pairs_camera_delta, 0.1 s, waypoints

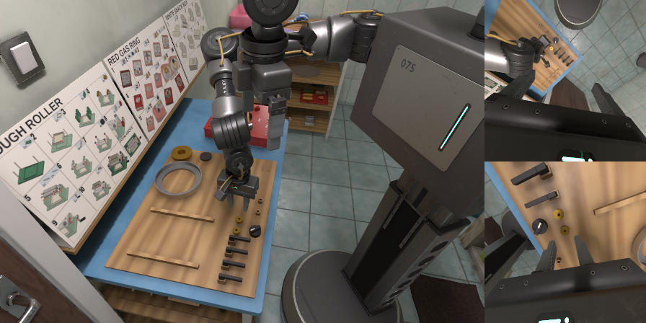R -11 133 855, 1 73 69, -95 -21 23, 35. L 31 -69 500, 0 73 69, 33 65 -69, 110. Base. Camera 779, 0 -73 -69

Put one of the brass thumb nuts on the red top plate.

R: position x=+0 y=+30 z=+27 rotation rx=-0.3 ry=-0.2 rz=+0.0 | L: position x=+0 y=-1 z=+0 | base forward=+0 left=+0 turn_left=+0.1
